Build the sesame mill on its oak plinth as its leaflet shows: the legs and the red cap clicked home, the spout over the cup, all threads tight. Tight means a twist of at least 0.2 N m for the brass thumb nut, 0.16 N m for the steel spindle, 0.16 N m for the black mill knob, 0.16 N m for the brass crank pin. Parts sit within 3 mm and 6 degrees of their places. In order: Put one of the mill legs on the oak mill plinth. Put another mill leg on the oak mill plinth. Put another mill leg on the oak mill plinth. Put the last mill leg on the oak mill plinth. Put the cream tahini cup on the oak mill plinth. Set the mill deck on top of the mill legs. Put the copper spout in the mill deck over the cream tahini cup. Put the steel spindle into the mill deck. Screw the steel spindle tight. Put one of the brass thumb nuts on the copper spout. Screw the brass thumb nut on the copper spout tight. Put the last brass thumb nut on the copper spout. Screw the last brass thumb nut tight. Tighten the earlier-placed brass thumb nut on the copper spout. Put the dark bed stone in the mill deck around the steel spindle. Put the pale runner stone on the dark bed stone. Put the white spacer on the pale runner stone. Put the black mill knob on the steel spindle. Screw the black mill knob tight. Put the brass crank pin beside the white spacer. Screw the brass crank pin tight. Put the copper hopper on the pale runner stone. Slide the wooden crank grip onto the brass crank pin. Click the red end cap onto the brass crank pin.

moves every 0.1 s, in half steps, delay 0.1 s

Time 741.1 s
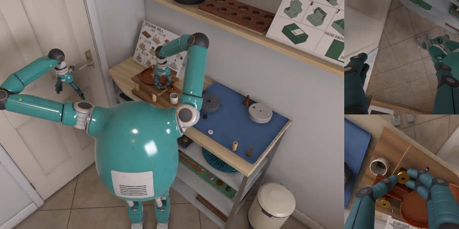C547 R483760560500600501401500515014t500485644i512518646m488514645e527660515 L362737516500600500593500464126t500575645i512426647m488426647e322687453

R500500500500500500500
hold
hold
Rt500526486i500479492
R500500500
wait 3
Rt500525487i500479492m500482492
R500502500500496500500t500512495i500490497m500491497
R500504500500488500500t500499500i500500501m500500501
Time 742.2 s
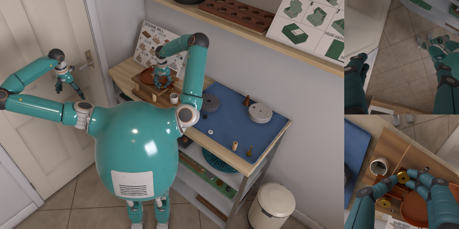C547 R483760560500600501401500515014t500485644i512518646m488514645e527660515 L362737516500600500593500464126t500575645i512426647m488426647e322687453

R500500500498476498500t500498500i500501500m500502500
R500494498498460498500t500498500i500503500m500503500
R500490500500430500500t500497499i500503499m500504499
R500486500500402500500i500503499
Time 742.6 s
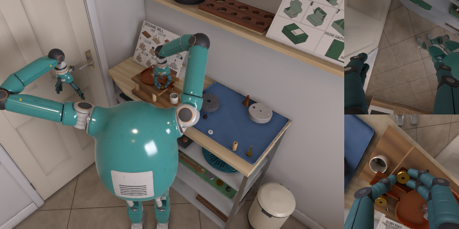C547 R483759560500600500400500498019t500482645i512520647m488517646e528661516 L362737517500600500593500464126t500575645i512426647m488426647e322687454

R500488500500390500500t500498500i500501500
R498494502500386500500i500499500
R498498502500386500500t500498501i500499501m500502501
R496500502500386500500t500498501i500500501m500503501
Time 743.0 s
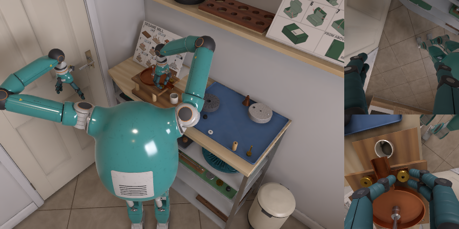C547 R483757560500600500430500428024t500480644i512522646m488519645e535666518 L362737516500600500593500464126t500575645i512426647m488426647e322687453

R496500500500386500500t500498501e517524511
R498500500500386500500t500498501i500501500
R498500500500386500500
R498502500500386500500
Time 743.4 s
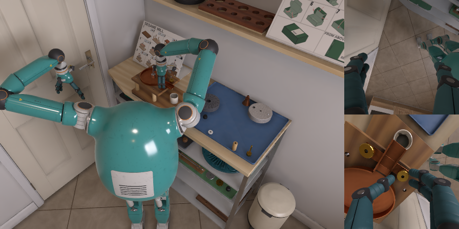C547 R482757560501600500507500400027t500478645i512522647m488522646e540672520 L362737516500600500593500464126t500575645i512426647m488426647e322687453

R498500500500386500500t500499500e512518507
R498500498500386500500
R498500496500386500500
R498500496500386500500
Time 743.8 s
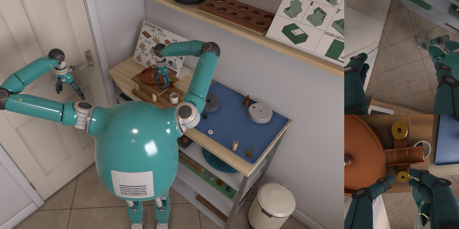C547 R482757560501600500579499439028t500477646i512523647m488522646e543677523 L362737516500600500593500464126t500575645i512426647m488426647e322687454

R500502496500386500500e510520505
R500502498500386500500
R502500498500386500500
R502502498498386500500e510520505
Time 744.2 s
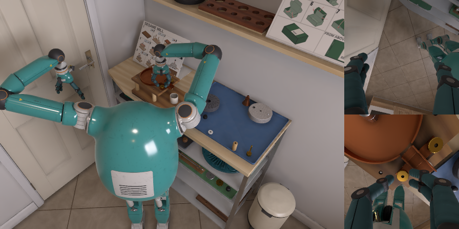C547 R481757559501600501598499519029t500476646i512523647m488522646e545681524 L362737516500600500593500464126t500575645i512426647m488426647e322687453

R502500498500386500500
R502500500500386500500
R502500498500386500500
R502500500500386500500e506516504
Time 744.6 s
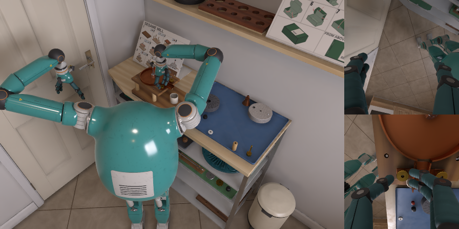C547 R482757558500600500551500586029t500476646i512523647m488522646e548686525 L362737516500600500593500464126t500575645i512426647m488426647e322687454

R502500500500386500500
R502500502500386500500
R504502502500386500500e504516506
R502504502500394500500
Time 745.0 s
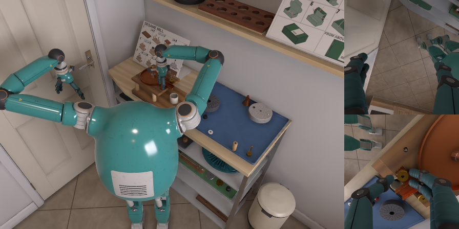C547 R482757558500600500470500595029t500476646i512523647m488522646e549690526 L362737516500600500593500464126t500575645i512426647m488426647e322687453

R502510500500432500500
R500514500
R500512500
hold
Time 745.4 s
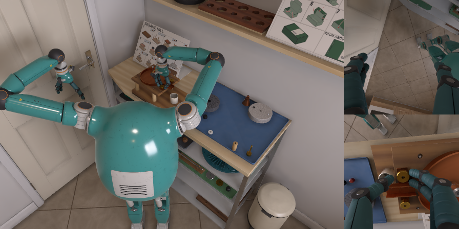C547 R482759559500600500427500569029t500476646i512523647m488522646e550693527 L362737516500600500593500464126t500575645i512426647m488426647e322687453

hold
Rt500504500i500496500m500496500
Rt500505500i500495500
Rt500505500i500495500m500496500
R498500498t500505500i500498500m500496500
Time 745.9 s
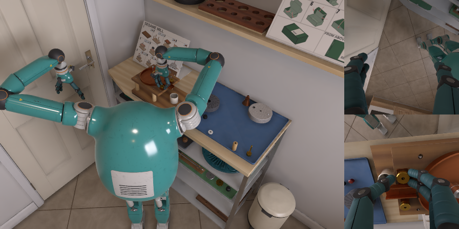C547 R482759559500600500428500569022t500480646i512520647m488519646e550693527 L362737516500600500593500464126t500575645i512426647m488426647e322687453

Rt500505500i500500499m500496500
Rt500501500i500498500m500499500
R500502500t500511495i500490497m500492497
Rt500521489i500481493m500484493
R500500500500506500500t500528484i500476490m500477490
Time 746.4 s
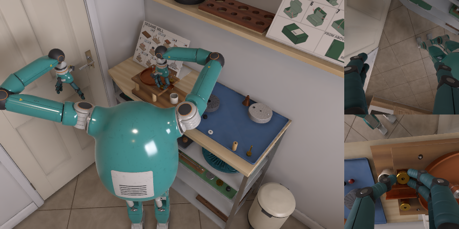C547 R482759559500600500428500569019t500483646i512519647m488518647e550693527 L362737516500600500593500464126t500575645i512426647m488426647e322687453

R500500498500546500500t500525487i500480491m500480491
R498500498500590500500t500518491i500485494m500485494e494482496
R498498500500612500500t500518492
R498498500500616500500
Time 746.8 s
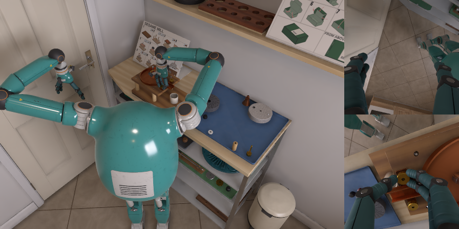C547 R482760558500600500454500589015t500484644i512517646m488517646e550692526 L362737516500600500593500464126t500575645i512426647m488426647e322687453

R498500500500618500500t500521490i500484494m500483493e490482497
R498500500498618500500t500524488i500482493m500481492
R498500500498616500500t500526486i500480491m500479491
R498500502500616500500e492480497
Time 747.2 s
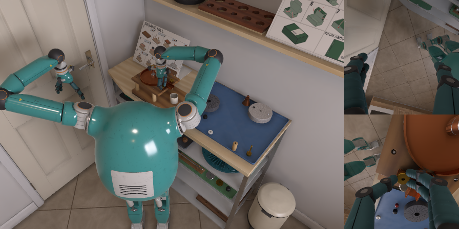C547 R481760558500600500537499593015t500484645i512516646m488516646e548688526 L362737516500600500593500464126t500575645i512426647m488426647e322687453

R498500502500618500500t500521490i500484494m500482493
R500500502500618500500
R500500502500616500500t500520491i500486495m500483494e492478493
R500500500500616500500t500519491i500487495m500483493
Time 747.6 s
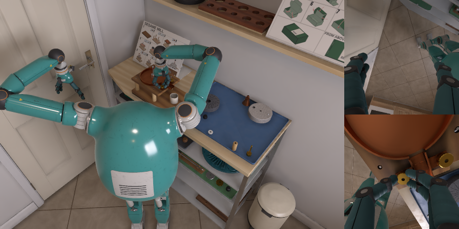C547 R481760559501600500595499532015t500484645i512515646m488517646e546684525 L362737516500600500593500464126t500575645i512426647m488426647e322687454

R500500500500616502500t500522489i500485494m500480492
R500500500500618502500t500518491i500488495m500484493e490478493
R500500500500618500500t500521490i500485494m500482492
R500500500500616500500t500524488i500483493m500480491
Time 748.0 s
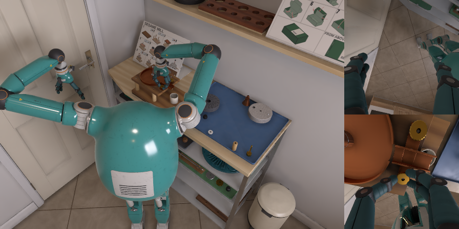C547 R481760559500600500586500450015t500484645i512516646m488517646e544680524 L362737517500600500593500464126t500575645i512426647m488426647e322687454

R500500500500616500500t500526486i500481492m500478490e484476493
R500500500500616500500
R500500500500616500500
R500500500500616500500e483474489
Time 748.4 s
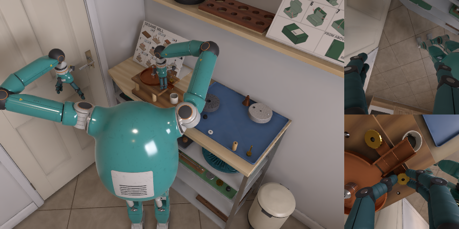C547 R482760560501600500518500402015t500484644i512516646m488516646e540674522 L362737517500600500593500464126t500575645i512426647m488426647e322687454

R500500498500616500500
R502500498500616500500
R502500498500618500500e475468486
R502502498500614500500
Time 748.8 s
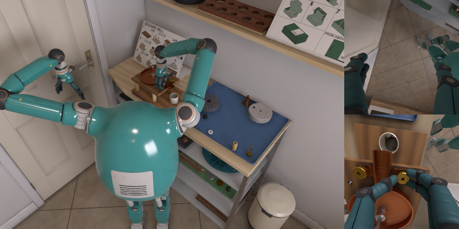C547 R482759560500600500438500421014t500485644i512516646m488516646e537669520 L362737516500600500593500464126t500575645i512426647m488426647e322687453

R500502498500586500500
R500500498500556500500
R498500500500542500500t500523489i500483493m500480492
R498500500500540500500t500522489m500481492
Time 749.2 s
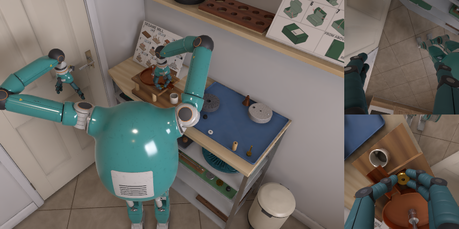C547 R483760559500600500403500474014t500485644i512516646m488516646e532664517 L362737516500600500593500464126t500575645i512426647m488426647e322687453

R500500500500538498500t500519491i500486494m500483493
R500500500500536498500t500522489i500484493m500481492
R500500500500522500500t500521490i500485494m500482493
Rt500518492i500487495m500484494
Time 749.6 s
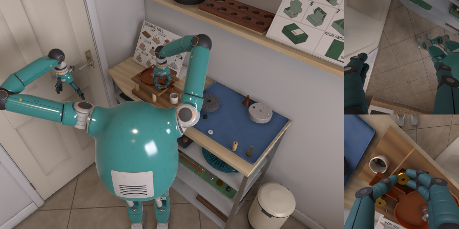C547 R483760559500600500400500503015t500484644i512516646m488516646e530662516 L362737516500600500593500464126t500575645i512426647m488426647e322687453

hold
hold
R500500500500496498500t500514494i500490496m500488495
R500500500500490500500t500505498i500497499m500496499
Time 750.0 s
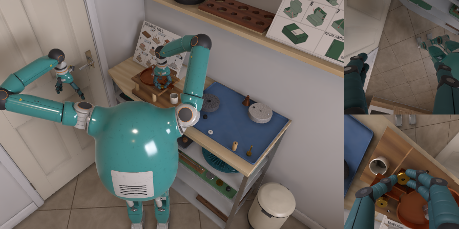C547 R483760559500600500400500506015t500484645i512516646m488517646e530662516 L362737516500600500593500464126t500575645i512426647m488426647e322687453

R500496500500476500500t500499500i500501500m500501500
R500492502500460500500t500498500i500502500m500502500
R498488502500432500500t500497500i500503500m500503500
R498486502500404500500t500497500i500503500m500503500
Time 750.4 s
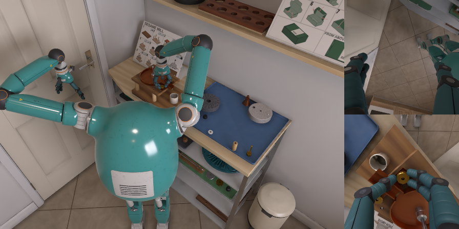C547 R483759559500600500402500482020t500481645i512519646m488519646e531663517 L362737516500600500593500464126t500575645i512426647m488426647e322687453

R500492502500390500500m500502500
R500498502500388500500t500497500i500502500m500502500
R498500502500388500500i500502500
R496500502500388500500t500498500e517522509
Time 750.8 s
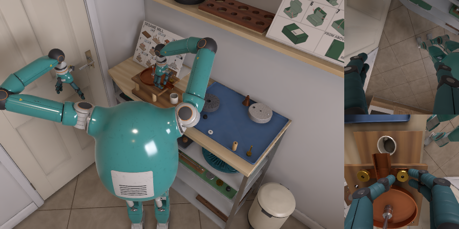C547 R482757560501600500444500417026t500478645i512521646m488521646e537668519 L362737516500600500593500464126t500575645i512426647m488426647e322687453

R498500502500388500500m500501500
R498500500500388500500
R498502498500388500500
R498500498500388502500e514520507
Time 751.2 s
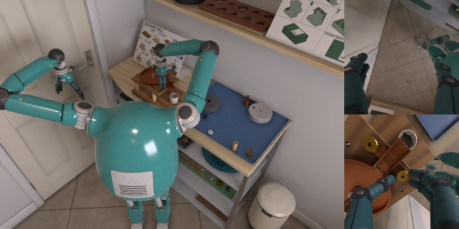C547 R482757560501600500524500403028t500477645i512522646m488522646e541674521 L362737516500600500593500464126t500575645i512426647m488426647e322687454

R498500498500388500500
R498500498500388500500
R498500498500388500500
R500500498500388500500e510518505
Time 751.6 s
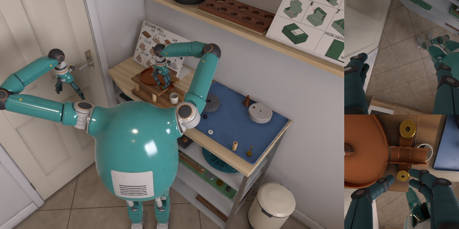C547 R481757559500600500588500452028t500477645i512522646m488522646e543679523 L362737516500600500593500464126t500575645i512426647m488426647e322687454

R500500496500388500500
R500500496500388500500
R500500498500388500500e510520505
R502500498500388500500
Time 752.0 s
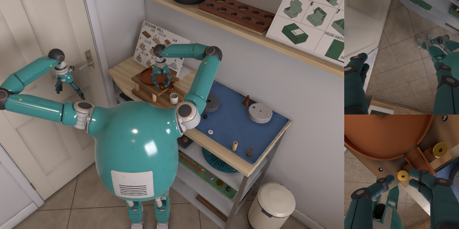C547 R481757559500600500595499532028t500477645i512522646m488522646e546683525 L362737516500600500593500464126t500575645i512426647m488426647e322687453

R502500498500388500500
R502500500500388500500e508516503
R504502500500388500500
R502500498500388500500
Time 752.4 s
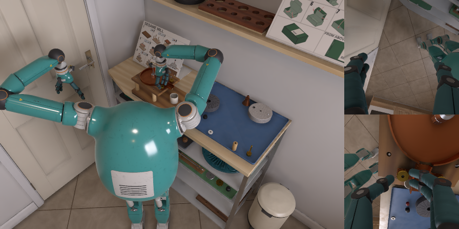C547 R481757558500600501540499591028t500477645i512522646m488522646e548687525 L362737516500600500593500464126t500575645i512426647m488426647e322687453

R502500500500388500500e506516504
R504500502500388500500
R502502502500386500500
R502504502500394500500e502514504
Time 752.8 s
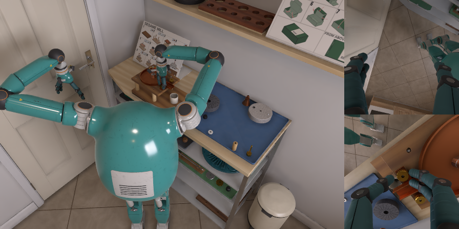C547 R482757558500600500460500592028t500477645i512522646m488522646e550691526 L362737516500600500593500464126t500575645i512426647m488426647e322687453

R502510500500434498500
R500514500500476500500
R498512500
R500506500
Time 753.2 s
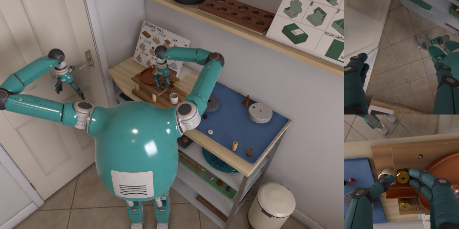C547 R482759558500600500427500568028t500477645i512522646m488522646e550693527 L362737516500600500593500464126t500575645i512426647m488426647e322687453

hold
hold
Rt500503500i500496500m500497500
Rt500504500m500496500
Ri500496500
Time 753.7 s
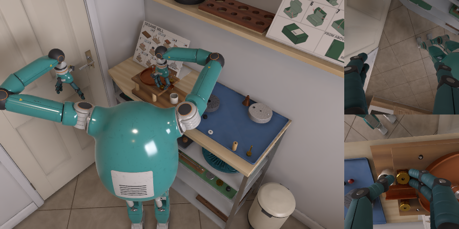C547 R482760558500600500427500569026t500478645i512521646m488521646e550694527 L362737516500600500593500464126t500575645i512426647m488426647e322687453

Rt500504500i500495500m500496500
Rt500504500i500495500m500496500
Rt500504500i500501500m500501500
Rt500504499i500496499m500497499
Rt500515494i500487495m500488496
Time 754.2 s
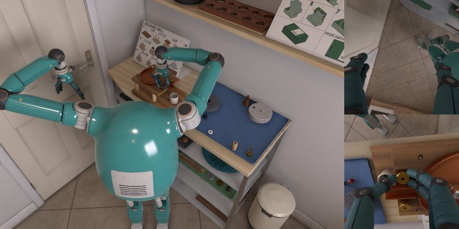C547 R482760558500600500427500569019t500483646i512519647m488519647e550694527 L362737516500600500593500464126t500575645i512426647m488426647e322687453

Rt500524488i500478491m500479492
Rt500526485i500476489m500477490
R500500500500508500500t500525487i500478491m500479491
R498500498500548500500t500519491i500483493m500485494
R498500498500590500500t500518492
